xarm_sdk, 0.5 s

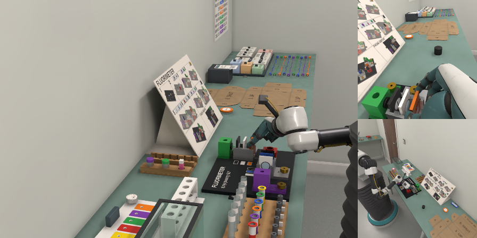R 307 -468 63, 58 -33 -74, -41 -91 9, 22, tips 16 21 124, 15 71 125, 6 45 63, -10 43 56, -22 41 51. Base. Camera 633 985 670, -6 -94 -34, -100 7 -3
arm.set_servo_cartesian([306.6, -468.0, 63.0, 173.3, -41.6, -19.5])
arm.set_gripper_position(199)
arm.move_thumb(16.1, 20.8, 124.2)
arm.move_index(15.2, 71.1, 125.3)
arm.move_middle(6.5, 45.3, 62.8)
arm.move_ring(-10.2, 42.8, 55.9)
arm.move_little(-21.8, 41.4, 51.1)
base.move(0.0, 0.0, 0.0)

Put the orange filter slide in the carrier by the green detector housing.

arm.set_servo_cartesian([307.1, -466.8, 77.7, 173.3, -41.6, -19.6])
arm.set_gripper_position(277)
arm.move_thumb(16.5, 15.5, 124.3)
arm.move_index(15.8, 76.6, 125.3)
arm.move_middle(6.5, 45.4, 62.9)
arm.move_ring(-10.6, 42.3, 56.4)
arm.move_little(-21.2, 40.9, 51.5)
base.move(0.1, 0.0, 0.0)
